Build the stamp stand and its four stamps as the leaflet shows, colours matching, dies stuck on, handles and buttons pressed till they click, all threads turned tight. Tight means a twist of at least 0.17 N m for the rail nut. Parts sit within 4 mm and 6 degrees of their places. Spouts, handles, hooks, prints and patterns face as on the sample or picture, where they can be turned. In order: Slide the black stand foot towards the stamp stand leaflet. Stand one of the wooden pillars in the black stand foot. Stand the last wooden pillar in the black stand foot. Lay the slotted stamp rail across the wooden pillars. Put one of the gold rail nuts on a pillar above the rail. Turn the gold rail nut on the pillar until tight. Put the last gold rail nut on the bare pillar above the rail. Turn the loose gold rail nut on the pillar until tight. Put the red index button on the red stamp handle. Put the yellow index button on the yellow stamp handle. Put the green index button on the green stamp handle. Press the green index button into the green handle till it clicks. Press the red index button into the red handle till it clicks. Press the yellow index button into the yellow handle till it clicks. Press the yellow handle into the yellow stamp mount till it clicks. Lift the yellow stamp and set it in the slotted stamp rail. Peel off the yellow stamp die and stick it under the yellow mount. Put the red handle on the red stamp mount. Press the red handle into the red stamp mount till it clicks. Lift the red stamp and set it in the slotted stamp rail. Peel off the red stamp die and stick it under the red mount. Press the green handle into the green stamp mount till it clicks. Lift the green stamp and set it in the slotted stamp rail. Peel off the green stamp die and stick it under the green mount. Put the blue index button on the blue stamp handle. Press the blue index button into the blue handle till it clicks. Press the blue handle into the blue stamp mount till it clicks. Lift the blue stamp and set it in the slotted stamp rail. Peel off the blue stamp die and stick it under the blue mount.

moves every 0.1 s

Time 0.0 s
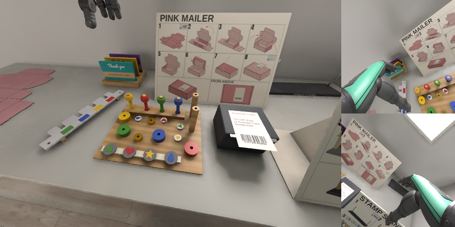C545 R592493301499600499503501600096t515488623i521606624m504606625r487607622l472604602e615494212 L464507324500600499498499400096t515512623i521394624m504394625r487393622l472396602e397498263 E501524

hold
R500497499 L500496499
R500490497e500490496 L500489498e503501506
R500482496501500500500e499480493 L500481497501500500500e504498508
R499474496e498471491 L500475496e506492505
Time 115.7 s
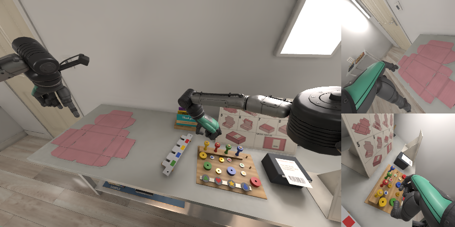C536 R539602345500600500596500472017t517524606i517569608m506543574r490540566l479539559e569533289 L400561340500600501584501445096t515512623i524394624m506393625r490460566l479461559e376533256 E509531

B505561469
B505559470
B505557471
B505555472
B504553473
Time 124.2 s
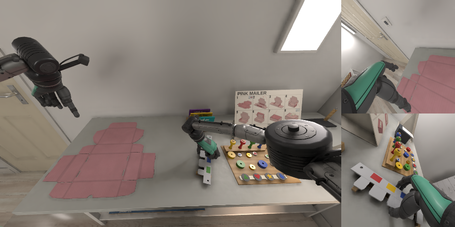C536 R544636344500600500595500470056t515510625i523581625m506581625r490540565l479539559e563552288 L400561340500600501584501445096t515512623i524394624m506393625r490460566l479461559e373533258 E509531

Rt502532494i499485498m500487496
Rt502530495m500487497r500500497l501500497
Rt502530494i499483497m500485496r500500497l501500497
Rr500500497
Ri499484498m499485497r500500497l500500498
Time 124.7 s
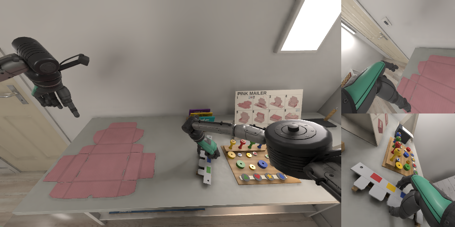C536 R544636344500600500595500470054t516511624i524580625m507580625r490540560l479539555e563552288 L400561340500600501584501445096t515512623i524394624m506393625r490460566l479461559e373533258 E509531

Rr500500497l500500498
R500496500
R500491500r500501498l500501498
R501482500
R501473500500499500500e509481501
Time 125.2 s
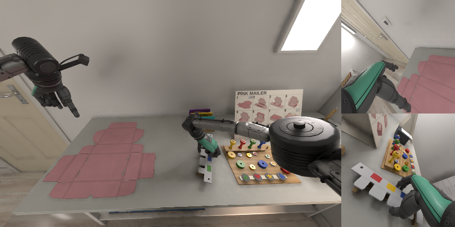C536 R544631344500600500595500470054t516511624i524580625m506580625r491541557l479540552e564550288 L400561340500600501584501445096t515512623i524394624m506393625r490460566l479461559e373533258 E509531

R502465499500497500500r499501499l500501499e513475500
R505459498500493500500e518472499
R508456497500489500500e524470495
R511454497500485500500r500502499l500501500e527469492
R514456496500483500500e527469490
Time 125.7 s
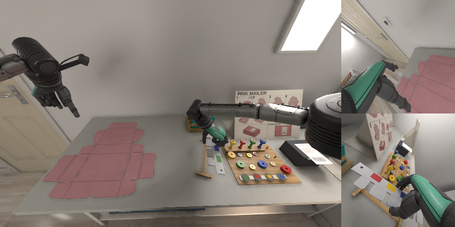C536 R548609343500600500599500488054t516511624i524580625m506580625r490542556l478542551e575535287 L400561340500600501584500445096t515512623i524394624m506393625r490460566l479461559e373533258 E509531

R516464496500483500500
R517475496500482500500
R519484497500482500500
R520490497500482500500
R521492497500483500500
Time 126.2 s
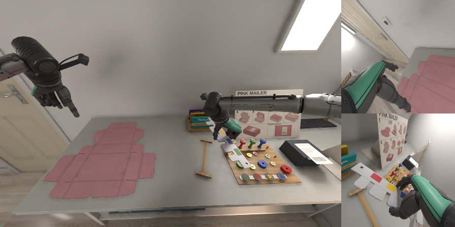C536 R558599341499600500598501521054t516511624i524580625m506580625r490543556l478542551e589525279 L400561340500600501584500445096t515512623i524394624m506393625r490460566l479461559e373533258 E509531

R521492497500483500500
R521492497500483500500
R520492496500482500500e522491479
R520493496500482500500
R520493496500482500500
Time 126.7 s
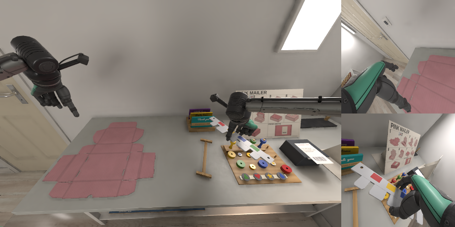C536 R569596339499600499586501551054t516511624i524580625m506580625r490543556l478542551e602521268 L400561340500600501584500445096t515512623i524394624m506393625r490460566l479461559e373533258 E509531

R521492497501482500500
R521492497501483500500
R521492497501483500500
R519493497500484500500
R516494497500486500500
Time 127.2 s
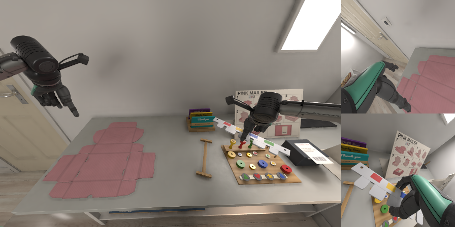C536 R579592338499600499567501575054t516511624i524580625m506580625r490543556l478542551e613522254 L400561340500600501584501445096t515512623i524394624m506393625r490460566l479461559e373533258 E509531

R512495498500490500500e509500484
R507497499500494500500
R504497500501497500500
hold
R500498500500499500500
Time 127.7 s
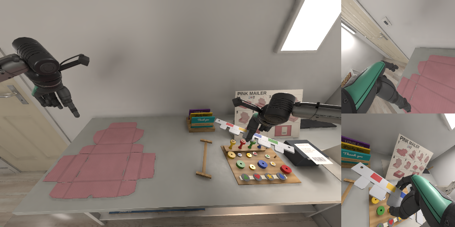C536 R582592338499600500560501580054t516511624i524580625m506580625r490543556l478542551e616523249 L400561340500600501584501445096t515512623i524394624m506393625r490460566l479461559e373533258 E509531

hold
hold
hold
B500499500
B500496502
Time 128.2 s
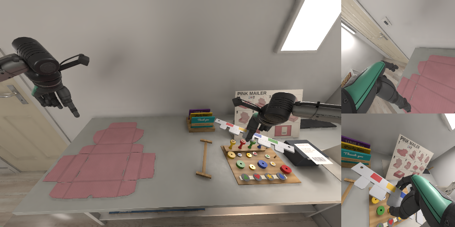C536 R582592338499600499560501580054t516511624i524580625m506580625r490543556l478542551e616523249 L400561340500600501584501445096t515512623i524394624m506393625r490460566l479461559e373533258 E509531

B499491505
B499486507
B499481509
B499476511
B499471514
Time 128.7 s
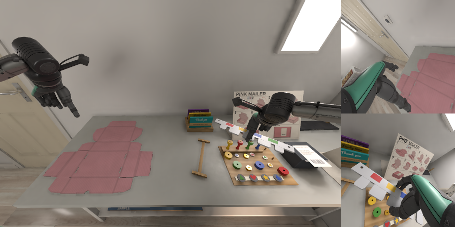C536 R582592338499600499560501580054t516511624i524580625m506580625r490543556l478542551e615523249 L400561340500600501584500445096t515512623i524394624m506393625r490460566l479461559e372533259 E509531

B499467516
B498463518
B498459520
B498456522
B498452523
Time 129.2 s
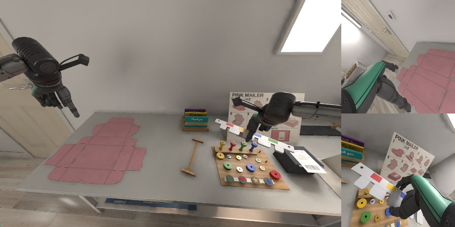C536 R582592338499600499560501580054t516511624i524580625m506580625r490543556l478542551e614523249 L400561340500600501584501445096t515512623i524394624m506393625r490460566l479461559e371533260 E509531

R501500500 B498449525
B498446527
B498443528
B498441528
B498439529
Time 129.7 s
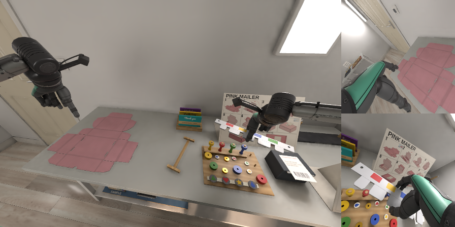C536 R582592338499600499560501580054t516511624i524580625m506580625r490543556l478542551e613523249 L400561340500600501584501445096t515512623i524394624m506393625r490460566l479461559e371533260 E509531

B498438531
B498436532
B499435532
B498435531
B498435531
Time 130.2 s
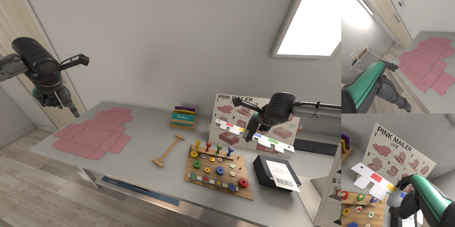C536 R582592338499600499560501580054t516511624i524580625m506580625r490543556l478542551e613523249 L400561340500600501584501445096t515512623i524394624m506393625r490460566l479461559e370533260 E509531

B498435531
B498436532
Ri498483497m500485496 B498437531
B498438530
B498440529
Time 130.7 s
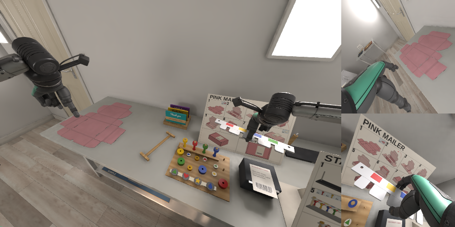C536 R582592338499600499560501580054t516511624i523580625m506580625r490543556l478542551e613523249 L400561340500600501584501445096t515512623i524394624m506393625r490460566l479461559e370533260 E509531

B498443528
B498445527
B498447526
B498451524
B498454522
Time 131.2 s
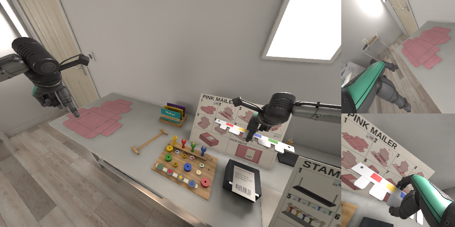C536 R582592338499600499560501580054t516511624i523580625m506580625r490543556l478542551e614523249 L400561340500600501584501445096t515512623i524394624m506393625r490460566l479461559e371533260 E509531

B498458520
B499461519
B499466517
B499470515
B498475512
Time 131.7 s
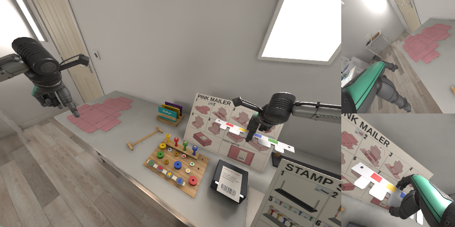C536 R582592338499600499560501580054t516511624i523580625m506580625r490543556l478542551e614523249 L400561340500600501584501445096t515512623i524394624m506393625r490460566l479461559e371533259 E509531

B499479510
B499484508
B500489506
B500494503
hold
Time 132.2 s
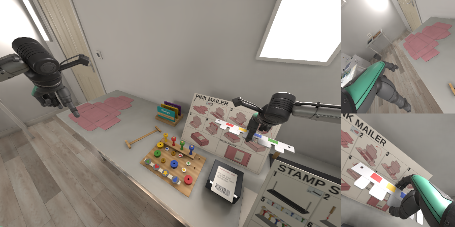C536 R582592338499600499560501580054t516511624i523580625m506580625r490543556l478542551e615523249 L400561340500600501584501445096t515512623i524394624m506393625r490460566l479461559e373533258 E509531

hold
hold
hold
hold
hold
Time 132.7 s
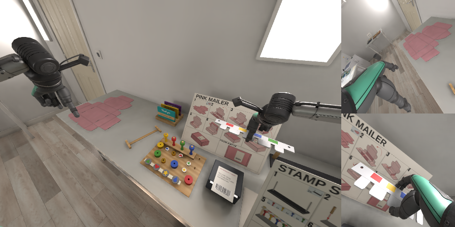C536 R582592338499600499560501580054t516511624i523580625m506580625r490543556l478542551e616523249 L400561340500600501584501445096t515512623i524394624m506393625r490460566l479461559e373533258 E509531

hold
hold
R505496497
R512492494500499500500
R523485490500498500500
R533480486501498500500
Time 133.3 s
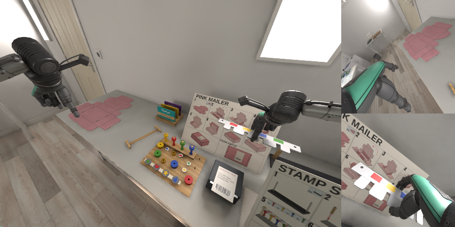C536 R587589335499600499559501581054t516511624i523580625m506580625r490543556l478542551e619524244 L400561340500600500584500445096t515512623i524394624m506393625r490460566l479461559e373533258 E509531

R540475482501497499500
R544474480500497499500
R545475481500497500500
R546478482500498500500
R547483483500498499500
